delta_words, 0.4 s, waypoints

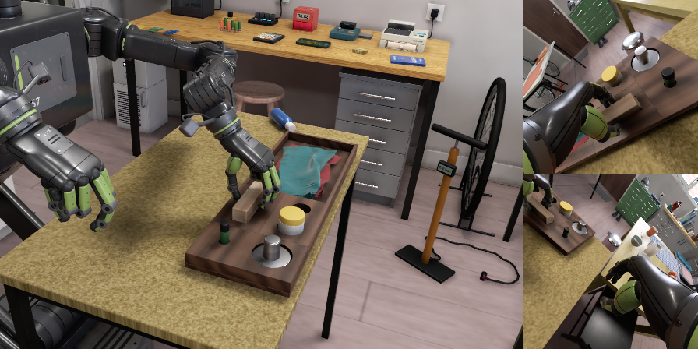R -229 399 575, 0 100 0, 98 0 -20, 35, tips 15 22 124, 24 72 125, 7 72 125, -10 40 66, -21 39 60. L 5 521 843, 1 100 0, -94 1 35, 41, tips 15 -19 124, 24 -74 125, 7 -75 125, -10 -41 65, -22 -40 58. Base. Camera 574, 3 48 87, 100 -5 0

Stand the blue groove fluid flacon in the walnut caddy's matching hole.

R right 0 tipaway 0 open 1t500500500i500500500m500500500r500500499l500500500 L left 1 up 24 away 3 cw 1 open 1t500500500i500500500m500500500r500501501l501500501 B500500500
